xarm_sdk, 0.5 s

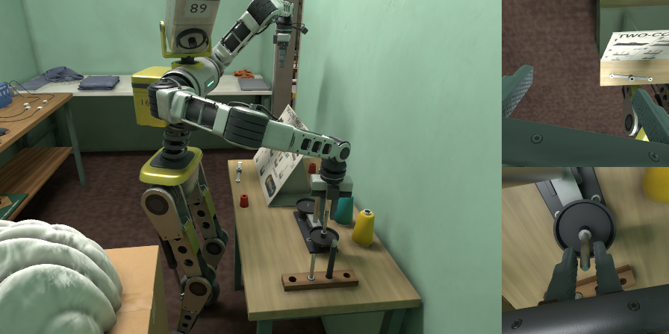R 513 -224 123, 0 0 -100, 99 11 0, 20. L 313 463 436, 0 0 -100, 0 -100 0, 110. Base. Camera 412 -1095 689, -13 89 -44, 99 16 2
right.set_servo_cartesian([512.8, -223.7, 122.6, 179.8, 0.2, 96.1])
right.set_gripper_position(153)
left.set_servo_cartesian([313.1, 462.8, 436.2, -180.0, 0.0, 0.0])
left.set_gripper_position(850)
base.move(0.0, 0.0, 0.0)

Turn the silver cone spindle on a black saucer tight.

right.set_servo_cartesian([513.2, -223.2, 122.6, 179.9, 0.2, 90.0])
right.set_gripper_position(0)
